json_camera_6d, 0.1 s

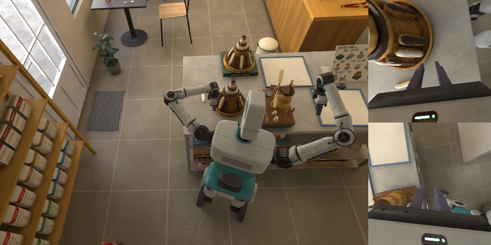R 789 -70 1390, 29 58 77, -31 81 -49, 32. L 234 -119 1808, 14 45 88, -16 89 -42, 37. Base. Camera 1565, -4 -53 -85
{"right": {"position": [0.789, -0.070, 1.390], "rotation": [0.906, 0.098, -0.412, -0.313, 0.811, -0.494], "gripper": 0.032}, "left": {"position": [0.234, -0.119, 1.808], "rotation": [0.977, 0.082, -0.196, -0.160, 0.892, -0.423], "gripper": 0.037}, "base": [0.000, 0.000, 0.000]}

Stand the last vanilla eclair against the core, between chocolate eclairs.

{"right": {"position": [0.788, -0.070, 1.390], "rotation": [0.906, 0.098, -0.413, -0.313, 0.811, -0.494], "gripper": 0.032}, "left": {"position": [0.230, -0.129, 1.816], "rotation": [0.973, -0.203, -0.114, 0.134, 0.889, -0.437], "gripper": 0.037}, "base": [0.000, 0.000, 0.000]}
